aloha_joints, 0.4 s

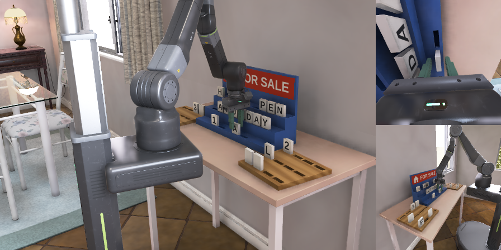R joints -40 50 99 0 31 115, 441 229 845, 0 0 -100, -97 -25 0, 34. Torso joints 511. Base. Camera -203 -1191 1391, 28 90 -33, 95 -31 -5
[-0.689, 0.878, 1.731, -0.004, 0.534, 2.014, 0.31, 0.511, 0.000, 0.000, 0.000]

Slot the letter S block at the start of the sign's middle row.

[-0.687, 0.877, 1.735, -0.004, 0.533, 2.011, 0.31, 0.512, 0.000, 0.000, 0.000]
